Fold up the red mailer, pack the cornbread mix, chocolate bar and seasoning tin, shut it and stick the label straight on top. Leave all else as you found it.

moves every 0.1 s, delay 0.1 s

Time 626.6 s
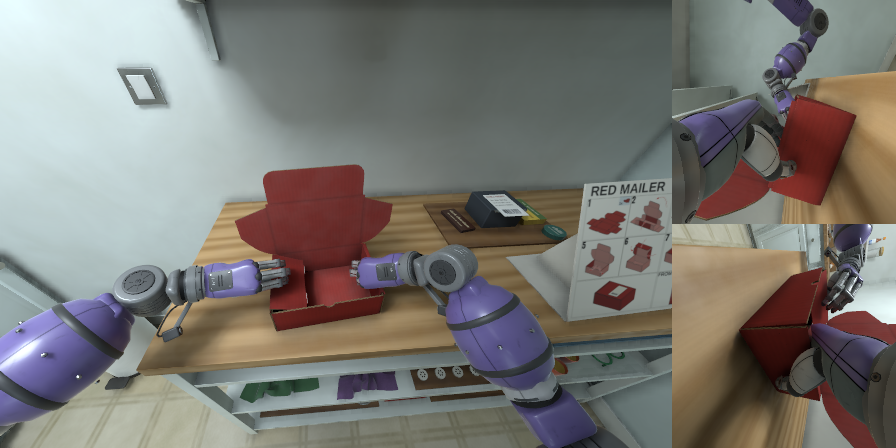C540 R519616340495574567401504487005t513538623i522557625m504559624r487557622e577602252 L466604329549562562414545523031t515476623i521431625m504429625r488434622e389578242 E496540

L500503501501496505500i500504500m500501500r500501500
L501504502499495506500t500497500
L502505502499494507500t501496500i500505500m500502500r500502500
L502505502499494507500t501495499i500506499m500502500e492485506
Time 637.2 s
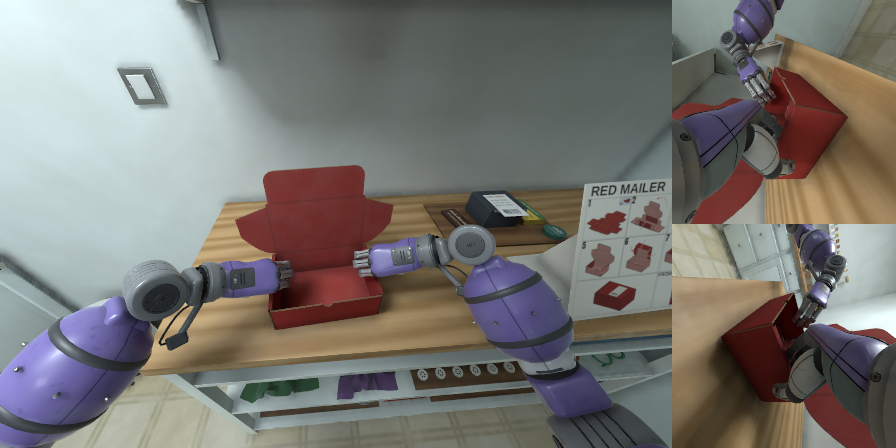C540 R520604337474579555404486474027t514526624i521568626m504567625r487569622e581598258 L464605328507579561401514493026t514474624i521434625m504433625r488432621e399591240 E496540

R513477490487503503500t501494500i500506500m500506500r500506500 L491477485489497492500t501506500i500493500m500493500r500494500
R515486490487504506500t500498500i500502500m500502500r500502500 L489487485490496490500t500502500i500497500m500498500r500498500
R517493490488505507500t500493500i500507500m500507500r500507500e505501493 L488493485491495489500t500507500i500492500m500492500r500493500
R519495490488505508500t500498500i500502500m500502500r500501500 L486494484491495489500t500502500i500498500m500498500r500498500
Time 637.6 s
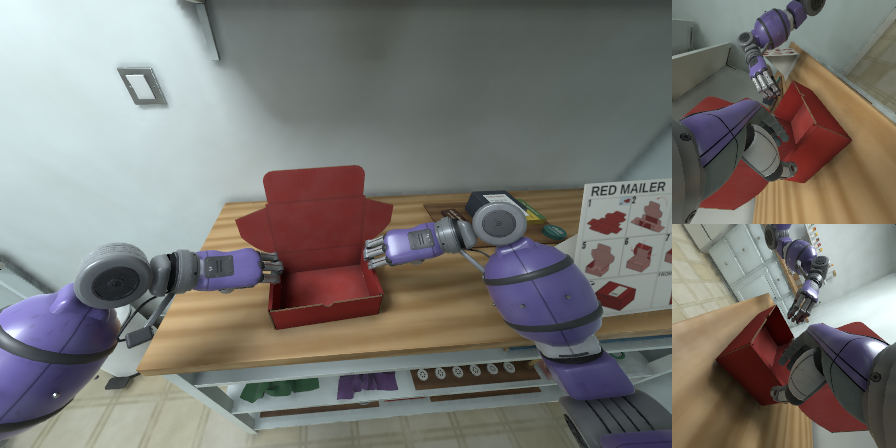C540 R526596332471586541405476481036t515521624i521573626m504573625r487574622e586593261 L460596321515586548404524486036t515478624i521428625m504428625r488427621e395586240 E496540

R518496490488505508500t500493500i500507500m500507500r500506500 L486496484491495489500t500507500i500493500m500493500r500493500
R519496490488505507500t500498500i500502500m500502500r500501500 L486496484491495489500t500502500i500498500m500498500r500498500
R519496490488505507500t500493500i500507500m500507500r500507500 L486496484491495489500t500508500i500493500m500493500r500493500
R519496490488505507500t500498500i500501500m500501500r500502500 L485496484491495489500t500502500i500498500m500499500r500499500e497498477
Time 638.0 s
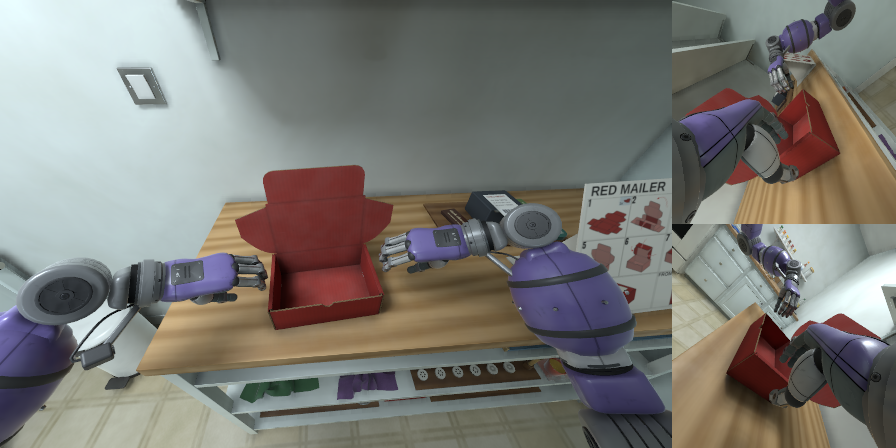C540 R534594327463589528407463494047t515516624i521578626m504578625r487578622e588594257 L455594314526589538411537475047t515484624i521422625m504422625r488421622e390583231 E496540

R519496490487505507500t500493500i500506500m500507500r500507500 L485496483491495489500t500507500i500493500m500494500r500494500
R519496489488505507500t500498500i499501500m500501500r500502499 L486496483491495490500t500502500i500498500m500499500r500499500
R519496490488505507500t500493500i499507500m500507500r500507499 L486496484491495490500t500507500i500493500m500493500r500493500
R518497491489504506500 L487497485492495490500m500494500r500494500
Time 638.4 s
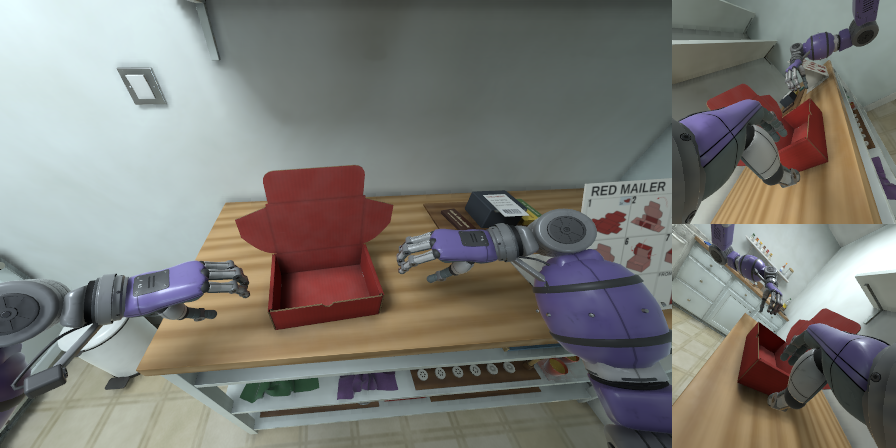C540 R541592322455588515412453508057t515511624i521583626m504583625r487584622e592593252 L449592306537588529420546463057t514489624i521417625m504417625r488417622e389582220 E496540

R511499494493503504500i500505500 L492499491495497493500m500495500r500495500
L497500496
R500500500499500500500 Lt501501500
R500500500
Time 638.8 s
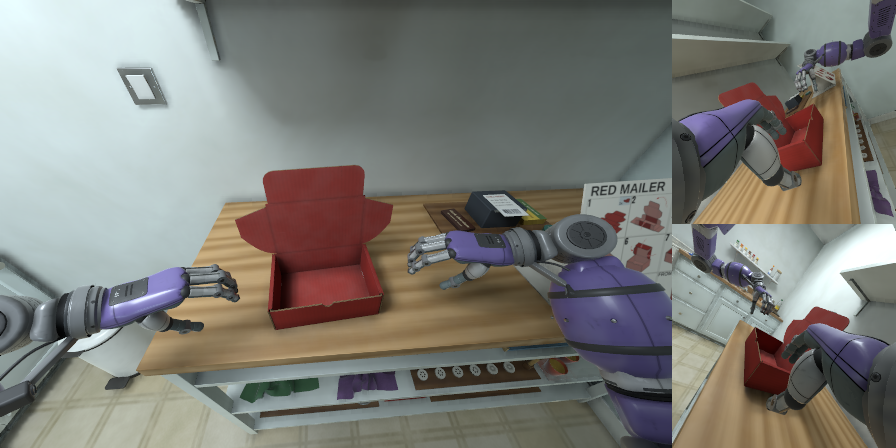C540 R545591320451587510415450516066t514506624i521588626m504588625r487588621e594593249 L446591303544586525425550457066t514494624i521412625m504412625r487412622e390583215 E496540

hold
hold
R506500489500501500500 L498498499500502500500
R511500479500503500500 L496495499500504500500
R514500473500504500500 L494493498500505500500
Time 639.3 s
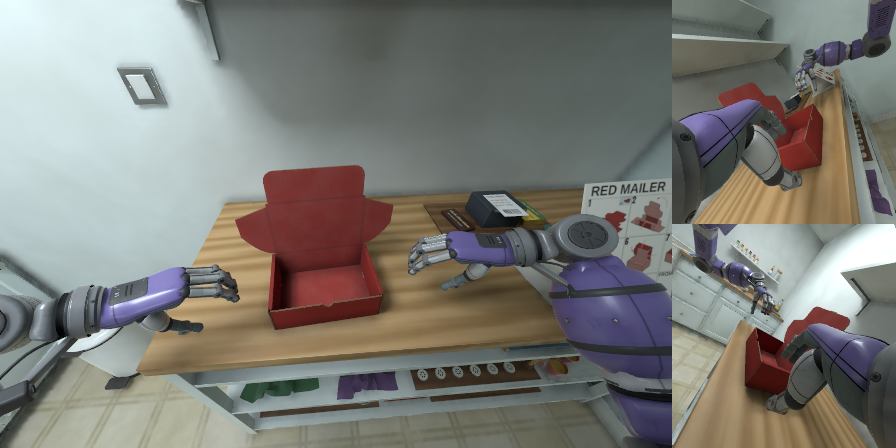C540 R546591318451587509415450516066t514506624i521588626m504588625r487588621e594593248 L446591303544586524424550458067t515494624i521412625m504412625r487412622e390582215 E496540

R514500473500503500500 L494494498500506500500
R514501474500503500500 L495494499500505500500
R512501477500503500500 L497495499500504500500
R507500485 L498497499
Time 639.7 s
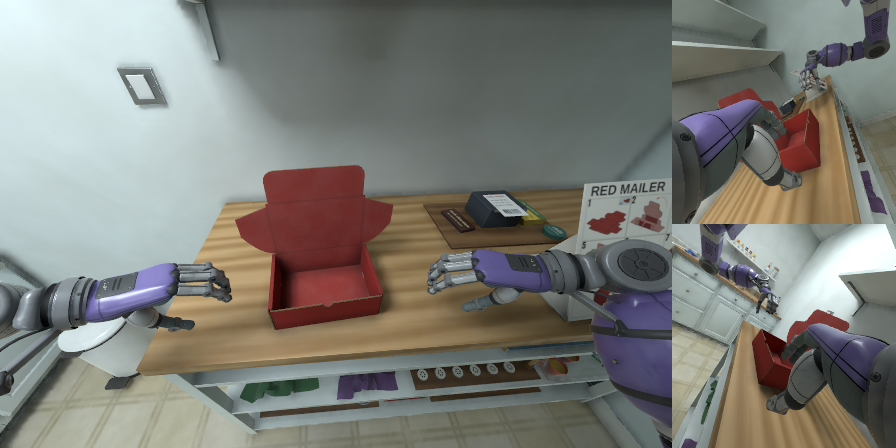C540 R552591307452587513416450520066t515506624i521588626m504588625r487588621e596594234 L444588302546586521422550464067t515494624i521412625m504412625r487412622e388581217 E496540

L499499500500501500500
hold
R500501500
hold
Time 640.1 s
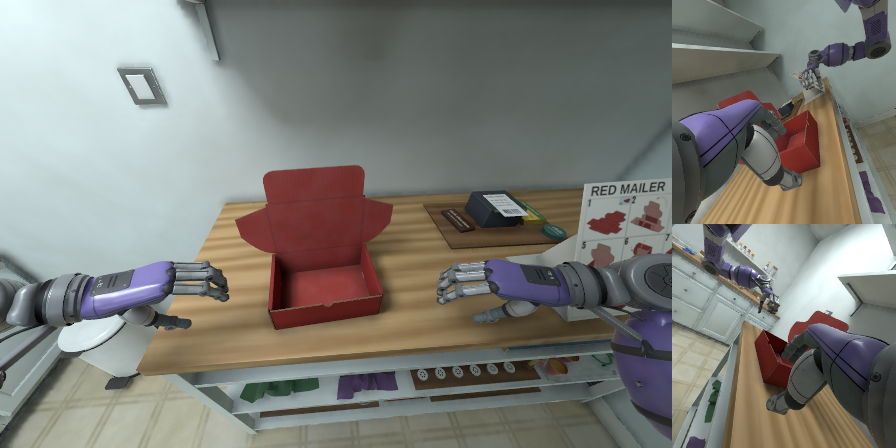C540 R554591303452587513416450522066t515506624i521588626m504588625r487588621e596594230 L443588302546586520421550466067t515494624i521412625m504412625r487412622e388580218 E496540

hold
hold
B500498499
B501496499
